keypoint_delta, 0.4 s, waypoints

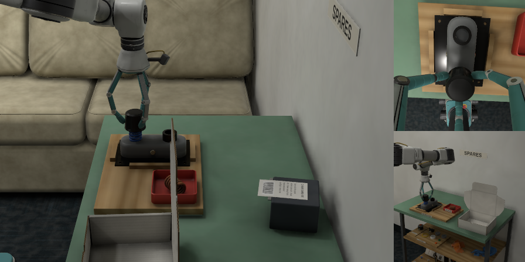R -158 736 1580, 0 100 0, -44 0 -90, 50, tips 0 -30 199, 27 17 200, -28 15 199. Base. Camera 862, 0 44 90, 100 -1 0

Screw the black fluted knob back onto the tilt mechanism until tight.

R501500499517500457483500543t500534487i454472479m547474478 B500500500
